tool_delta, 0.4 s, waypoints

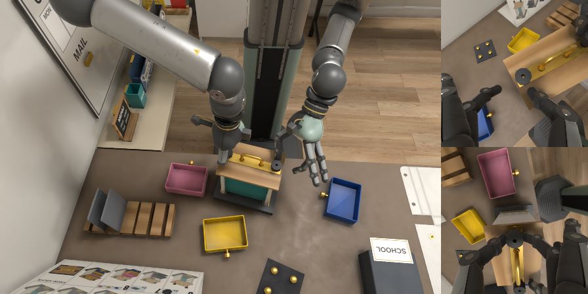R -4 680 382, -1 100 2, 30 -1 95, 22, tips 0 -20 144, 23 89 140, 0 19 146, -23 78 145. L 160 682 352, -33 81 -49, -65 18 74, 43, tips 0 31 144, 23 -102 130, 0 -30 147, -23 -102 129. Base. Camera 1661, -3 86 51, 100 3 0

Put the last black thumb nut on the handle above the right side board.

R501499501500500500502t500499500i500500500m500501500r500501499 L492502508501498501508t500508503i500499499m500500500r500499499 B500500500
